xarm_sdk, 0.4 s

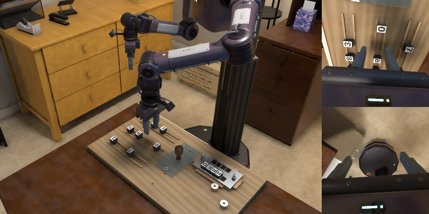R 418 -146 892, 0 0 -100, -34 -94 0, 110. L 483 340 864, 0 0 -100, 89 45 0, 40. Base. Camera 778 1218 1656, -28 -75 -60, -94 35 1
right.set_servo_cartesian([417.5, -146.3, 892.1, -180.0, -0.1, -19.9])
right.set_gripper_position(850)
left.set_servo_cartesian([482.6, 339.5, 863.7, -179.9, 0.1, 116.6])
left.set_gripper_position(309)
base.move(0.0, 0.0, 0.0)

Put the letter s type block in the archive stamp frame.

right.set_servo_cartesian([417.6, -146.4, 891.9, -179.9, 0.0, -19.9])
left.set_servo_cartesian([532.5, 262.3, 845.9, -180.0, 0.2, 116.6])
base.move(0.0, 0.1, 0.0)
